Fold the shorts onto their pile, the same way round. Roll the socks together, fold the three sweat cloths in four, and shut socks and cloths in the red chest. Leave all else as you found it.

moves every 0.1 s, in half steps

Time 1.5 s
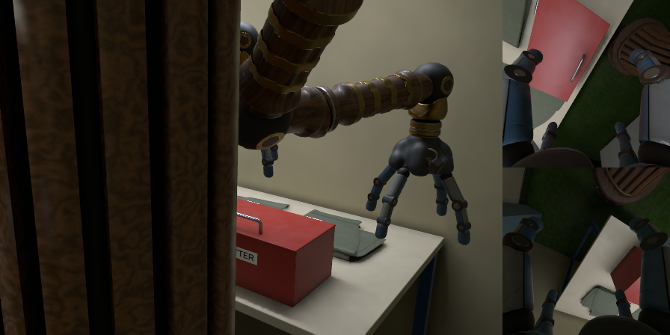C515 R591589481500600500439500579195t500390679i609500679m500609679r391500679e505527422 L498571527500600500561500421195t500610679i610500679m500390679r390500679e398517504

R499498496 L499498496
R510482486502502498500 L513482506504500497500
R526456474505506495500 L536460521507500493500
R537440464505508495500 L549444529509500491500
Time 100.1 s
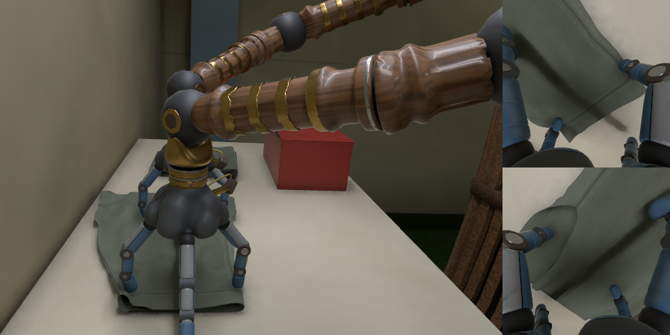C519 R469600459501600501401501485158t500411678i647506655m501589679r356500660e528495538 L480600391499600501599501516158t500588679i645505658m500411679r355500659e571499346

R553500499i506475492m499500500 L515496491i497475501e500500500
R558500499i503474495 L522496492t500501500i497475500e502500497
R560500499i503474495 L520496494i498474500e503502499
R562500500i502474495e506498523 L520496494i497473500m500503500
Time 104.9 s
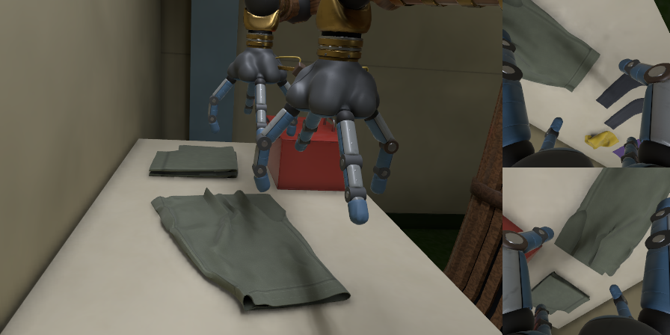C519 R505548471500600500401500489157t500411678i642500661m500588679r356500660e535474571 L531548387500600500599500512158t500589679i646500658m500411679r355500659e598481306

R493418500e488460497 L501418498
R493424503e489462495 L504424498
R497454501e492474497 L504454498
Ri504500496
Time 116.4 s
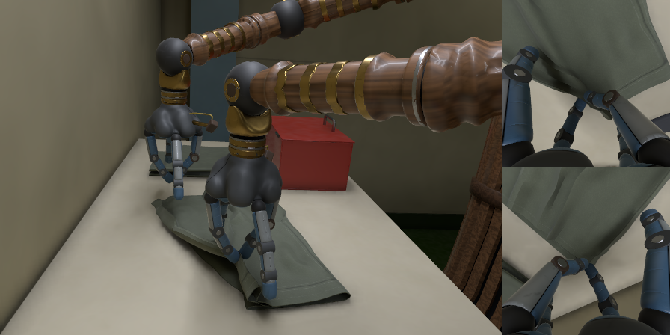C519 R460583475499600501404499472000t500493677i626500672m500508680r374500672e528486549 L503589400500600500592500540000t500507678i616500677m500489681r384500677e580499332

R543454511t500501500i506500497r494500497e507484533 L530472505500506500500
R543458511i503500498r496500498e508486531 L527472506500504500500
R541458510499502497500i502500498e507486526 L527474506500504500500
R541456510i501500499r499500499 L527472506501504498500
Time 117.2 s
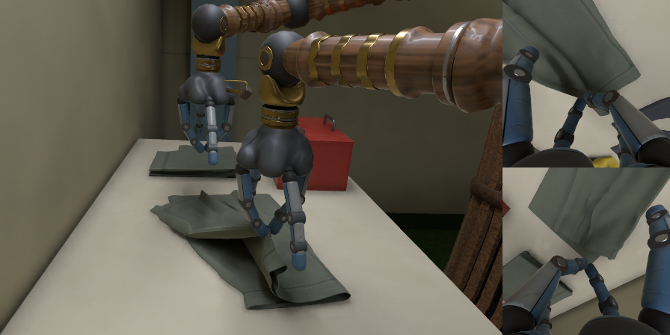C519 R478564479499600500403499475000t500492677i631500669m500508679r369500669e533478566 L515577403500600500594500534000t500507678i615500677m500489681r384500677e584496325

R541458510499502497500 L527472506501506498500e499486490
R541458510 L528474504500506500500m500536474e504490491
R542458508501502498500 L530474505500504500500e503492492
R544456509 L530472505501504498500
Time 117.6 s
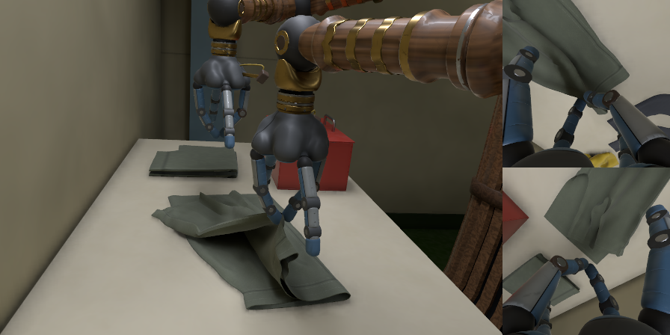C519 R487555482499600500403499476000t500492677i631500669m500509679r369500669e536473572 L521571404500600500595500530000t500507678i615500677m500489681r384500677e585494322

R540460509t500501500 L527476506501504498500
R523476505 L515484503
hold
hold
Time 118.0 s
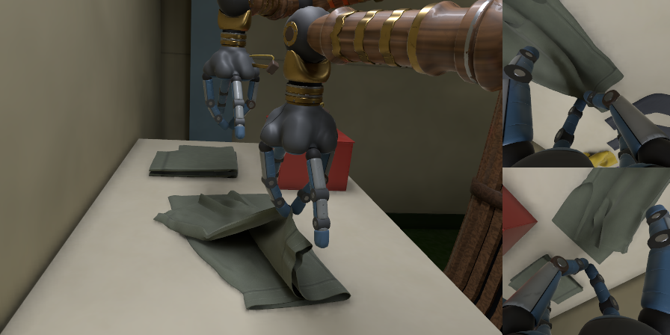C519 R490551483500600500403500476000t500492677i631500669m500509679r369500669e538472576 L524569405500600500596500529000t500507678i615500677m500489681r384500677e586493321

hold
hold
hold
hold
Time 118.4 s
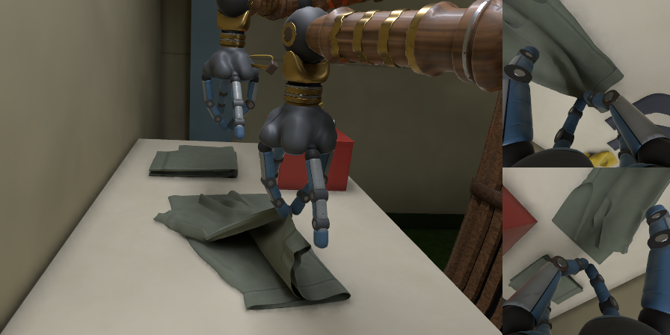C519 R490551483500600500403500476000t500492677i631500669m500509679r369500669e538472575 L524569405500600500596499529000t500507678i615500677m500489681r384500677e586493321

R504498498
R504498498
hold
R503498499
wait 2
R515488503 L512492500
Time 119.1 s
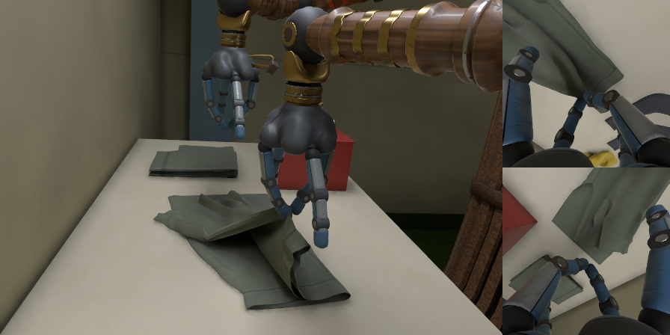C519 R491551483500600500403500476000t500492677i631500669m500509679r369500669e538472575 L524569405501600500596499529000t500507678i615500677m500489681r384500677e586493321

R532470506500502500500 L522480502500502500500
R543458511e510480518 L530470505
R546456510e510476521 L532468506500504500500
R546456510 L532470506
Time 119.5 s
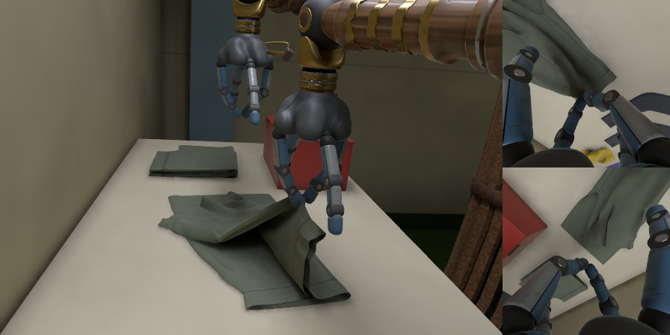C519 R500542486499600500403499477000t500492677i631500669m500509679r369500669e541468581 L530563406500600500596500527000t500507678i615500677m500489681r384500677e587491319

R544458509 L530472505500502500500
R543460511 L528472504500502500500
R543458511 L530472505e499486494
R544458509 L530472505498504499500
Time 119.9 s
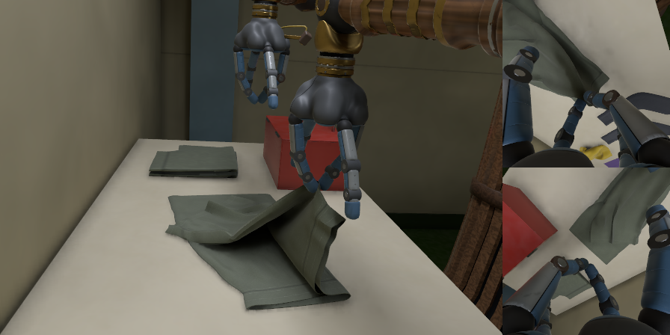C519 R509533488499600500403499477000t500492677i631500669m500509679r369500669e544464585 L536557407500600500597500525000t500507678i615500677m500489681r384500677e588489317

R546458510501502498500 L530472505
R544458509 L532470506501502498500
R544458509e509476513 L530470505501502498500
R544458509e511472516 L530470505500504500500
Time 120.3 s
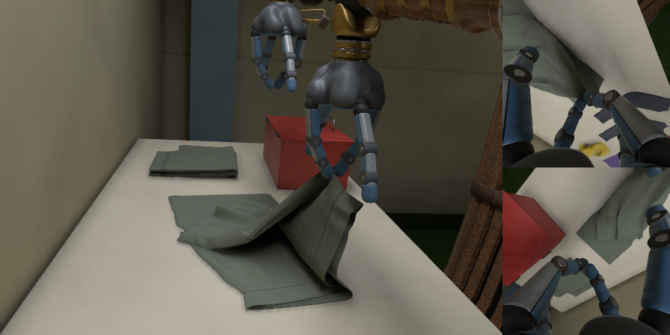C519 R518524491499600500402499478000t500492677i631500669m500509679r369500669e547459590 L542550409500600500597500523000t500507678i615500677m500489681r384500677e588487316

R546458510 L532472506
R533468507 L524480504
R515486503 L512490500
hold
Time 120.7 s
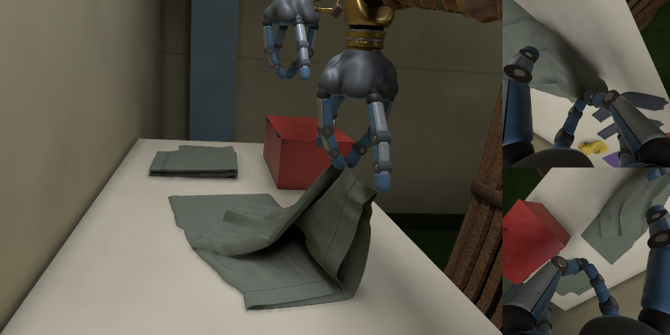C519 R523519492500600501402500478000t500492677i631500669m500509679r369500669e550455592 L546547410500600500598500522000t500507678i615500677m500489681r384500677e588486315

hold
hold
hold
hold
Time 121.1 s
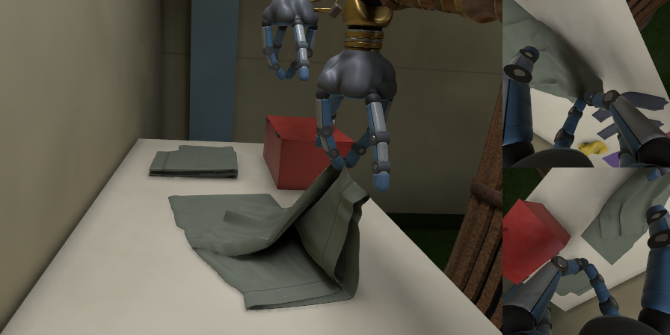C519 R523519492500600501402500478000t500492677i631500669m500509679r369500669e550455592 L545547410500600500598500522000t500507678i615500677m500489681r384500677e588486315

hold
hold
hold
hold
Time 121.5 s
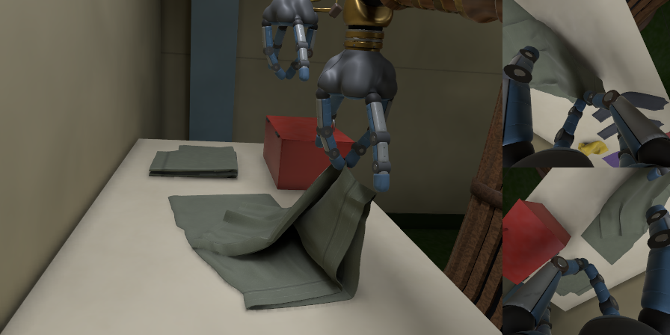C519 R523519492500600501402500478000t500492677i631500669m500509679r369500669e550455592 L545547410500600500598500522000t500507678i615500677m500489681r384500677e588486315

hold
hold
hold
hold
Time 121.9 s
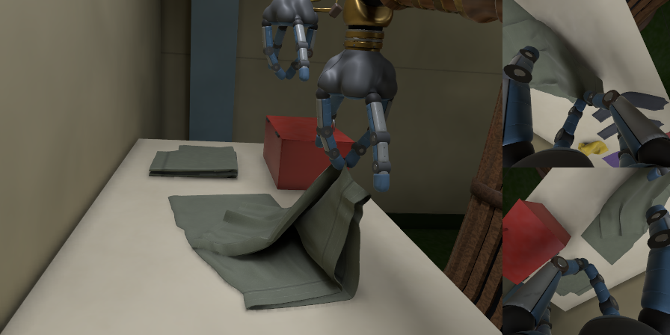C519 R523519492500600501402500478000t500492677i631500669m500509679r369500669e550455592 L546547410500600500598500522000t500507678i615500677m500489681r384500677e588486315

hold
R484518473500490500500i501500500
R465538447500478500500t500494501i504500497m500502499r496500497
R456548436500474500500t500485502i510500493m500515501r490500493
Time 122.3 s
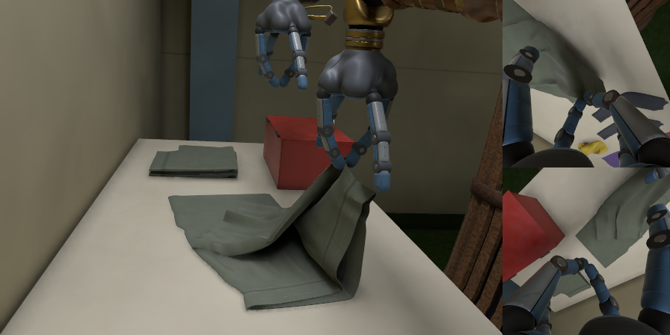C519 R518525485501600501405501468000t500490678i633500667m500509678r367500668e545458587 L546547410500600500598500522000t500507678i615500677m500489681r384500677e588486315

R455546437499476502500t500481501i513500490m500520500r487500490
R458544440499476502500t500481500i511500491m500521501r489500491e455518440
R461544439499474502500t500489500
R460544441501474503500
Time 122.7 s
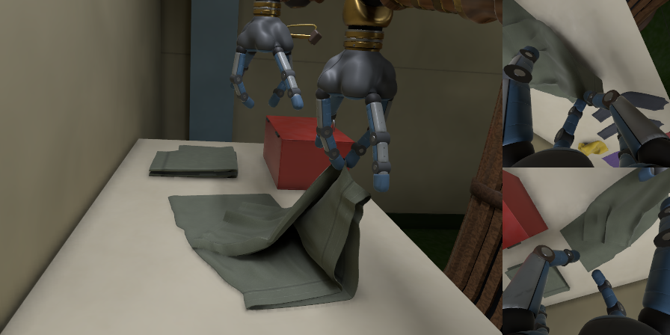C519 R508536472501600501413501450041t500469678i645500658m500530679r355500658e535463574 L546547410500600500598500522000t500507678i615500677m500489681r384500677e588486315

R460544441501474503500m500502500
R458546440498474503500
R458546440498474503500t500501500m500499500e471520438
R457544441499476502500e470512433
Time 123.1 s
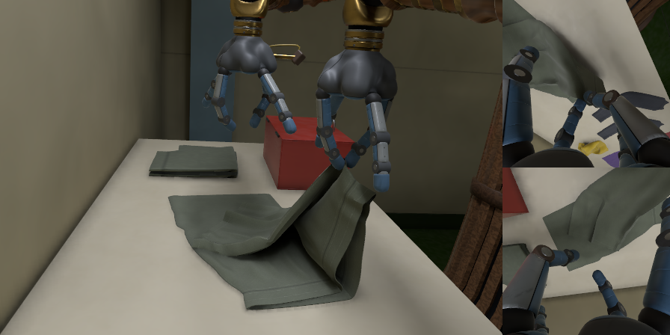C519 R498546459501600501425501434042t500469679i646500657m500531679r354500657e527467560 L545547410500600500598500522000t500507678i615500677m500489681r384500677e588486315

R462540445499478502500
R478524464498486503500t500501500m500499500
R494506487498494503500 L503498499
hold
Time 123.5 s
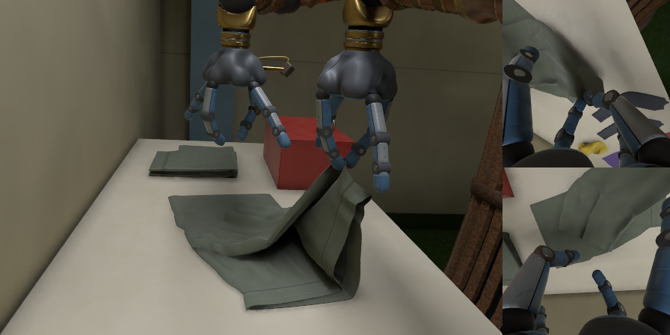C519 R494551452500600500431500427040t500470679i646500657m500530679r354500657e524469551 L545547409500600500598500522000t500507678i615500677m500489681r384500677e588486315

hold
hold
hold
R500500500
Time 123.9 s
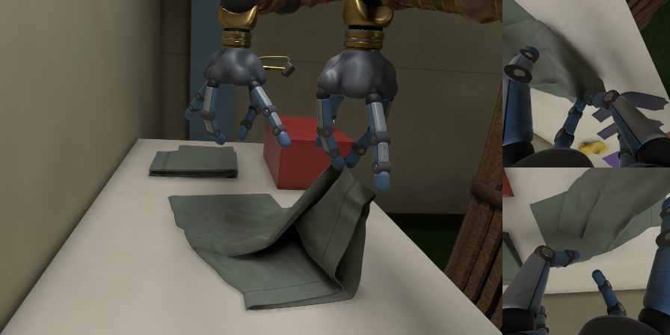C519 R494551452500600500431500427040t500470679i646500657m500530679r354500657e524469552 L546547410500600500598500522000t500507678i615500677m500489681r384500677e588486315

R499500502
hold
hold
hold
